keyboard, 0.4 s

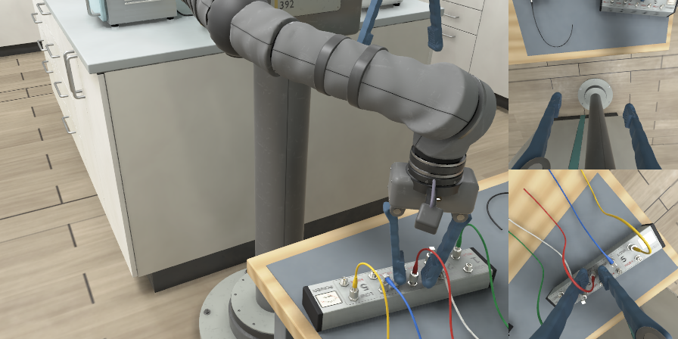R 216 490 534, 0 100 0, -98 0 18, 20. L 251 284 883, 0 100 0, -98 0 -21, 124. Camera 546, 0 52 86, 100 1 0

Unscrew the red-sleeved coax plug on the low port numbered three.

R> e9 x20
